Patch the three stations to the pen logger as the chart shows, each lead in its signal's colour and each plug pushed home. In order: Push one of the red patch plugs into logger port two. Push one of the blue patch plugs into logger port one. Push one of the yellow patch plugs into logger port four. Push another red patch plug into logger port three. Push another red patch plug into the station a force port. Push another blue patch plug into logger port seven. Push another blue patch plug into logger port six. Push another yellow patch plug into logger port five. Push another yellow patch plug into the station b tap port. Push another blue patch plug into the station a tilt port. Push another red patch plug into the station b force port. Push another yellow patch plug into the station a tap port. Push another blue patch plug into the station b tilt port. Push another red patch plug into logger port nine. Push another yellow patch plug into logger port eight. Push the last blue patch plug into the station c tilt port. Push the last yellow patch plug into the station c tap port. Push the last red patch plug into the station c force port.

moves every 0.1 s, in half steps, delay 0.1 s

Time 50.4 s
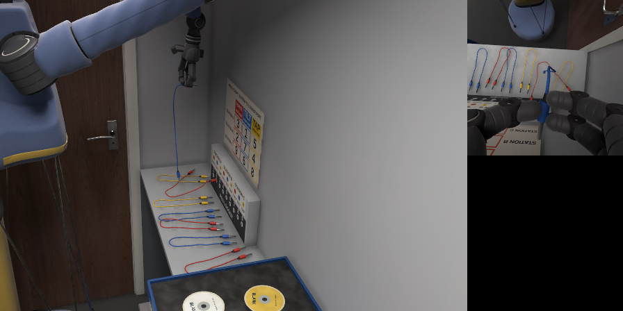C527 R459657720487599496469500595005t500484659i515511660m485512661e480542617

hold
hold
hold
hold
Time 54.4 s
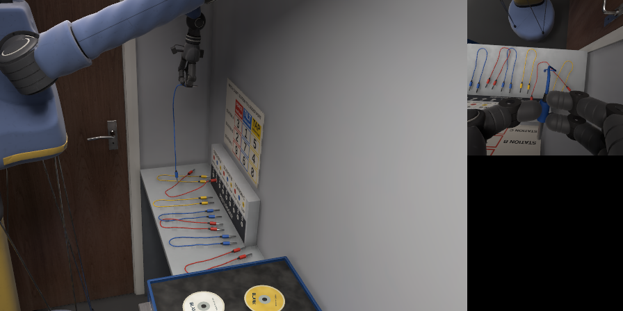C527 R459657720487599496469500595005t500484659i515511660m485512661e480542617

hold
hold
hold
hold
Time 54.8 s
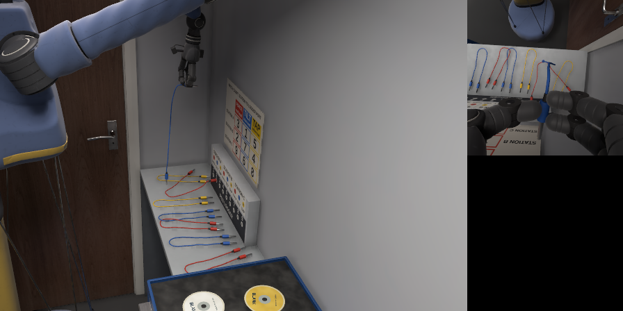C527 R459657720487599496469500595005t500484659i515511660m485512661e480542617

hold
hold
hold
hold
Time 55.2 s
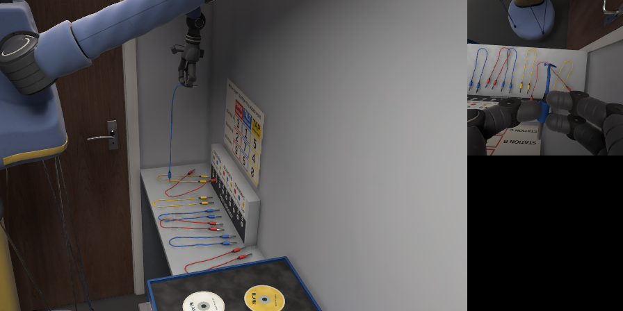C527 R459657720487599496469500595005t500484659i515511660m485512661e480542617

hold
hold
hold
hold
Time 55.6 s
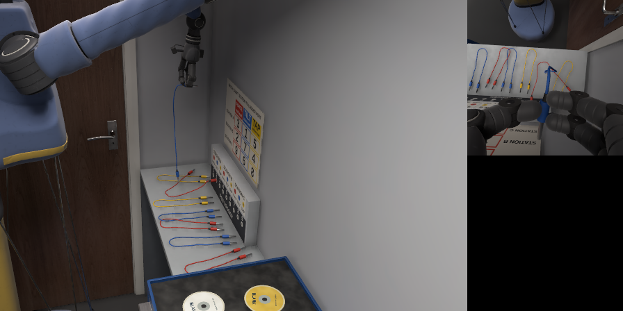C527 R459657720487599496469500595005t500484659i515511660m485512661e480542617

hold
hold
hold
hold
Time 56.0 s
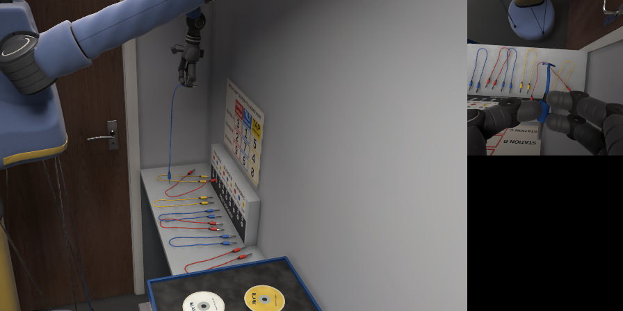C527 R459657720487599496469500595005t500484659i515511660m485512661e480542617

hold
hold
hold
hold
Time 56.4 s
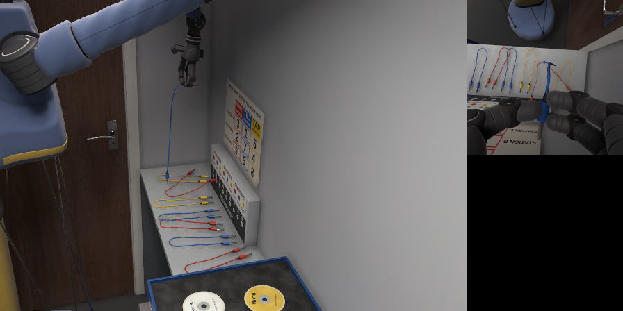C527 R459657720487599496469500595005t500484659i515511660m485512661e480542617

hold
hold
hold
hold
